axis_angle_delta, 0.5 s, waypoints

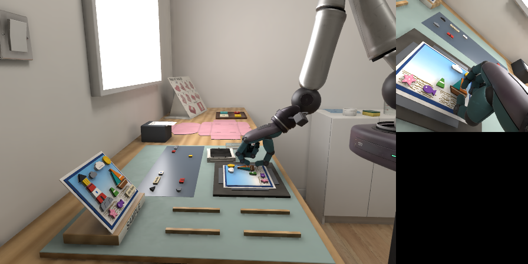R 424 -123 850, 13 -4 -99, 94 -30 14, 5, tips 18 33 106, 18 61 108, 6 43 71, -9 40 64, -22 40 57. Base. Camera 703 597 1123, -16 -96 -22, -99 17 -2

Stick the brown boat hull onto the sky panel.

position: -1.8 0.6 -1.0; rotation: 0.32 0.95 0.00 15.1; gripper: 0.4; thumb: 0.0 -0.1 0.0; index: 0.0 -0.1 0.0; middle: 0.0 0.0 0.2; ring: -0.1 0.0 0.2; little: 0.0 0.0 0.2
base: 0.0 0.0 0.0
